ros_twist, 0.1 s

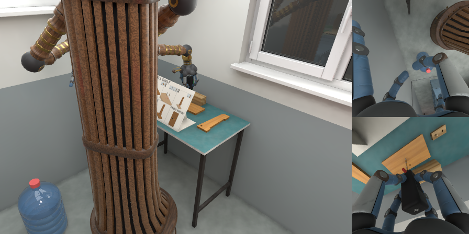R 699 -190 207, 21 -12 -97, 94 -25 23, 37, tips 0 -28 177, 29 -1 177, 4 28 177, -26 3 176. L 390 524 254, 0 0 -100, 0 -100 0, 20, tips 0 20 163, 143 0 160, 0 -20 163, -146 0 157. Base. Camera -1087 -498 964, 84 19 -50, 25 -97 5

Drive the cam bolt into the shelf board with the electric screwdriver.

right_twist: {linear: {x: 0.000, y: 0.000, z: 0.000}, angular: {x: 0.00, y: 0.00, z: 0.00}}
right_gripper: {position: 0.022}
right_thumb: {thumb_x: 0.000, thumb_y: 0.000, thumb_z: 0.000}
right_index: {index_x: 0.000, index_y: 0.000, index_z: 0.000}
right_middle: {middle_x: 0.000, middle_y: 0.000, middle_z: 0.000}
right_ring: {ring_x: 0.000, ring_y: 0.000, ring_z: 0.000}
left_twist: {linear: {x: 0.000, y: 0.000, z: 0.000}, angular: {x: 0.00, y: 0.00, z: 0.00}}
left_gripper: {position: 0.020}
left_thumb: {thumb_x: 0.000, thumb_y: 0.000, thumb_z: 0.000}
left_index: {index_x: 0.000, index_y: 0.000, index_z: 0.000}
left_middle: {middle_x: 0.000, middle_y: 0.000, middle_z: 0.000}
left_ring: {ring_x: 0.000, ring_y: 0.000, ring_z: 0.000}
cmd_vel: {linear: {x: 0.000, y: 0.000}, angular: {z: 0.00}}
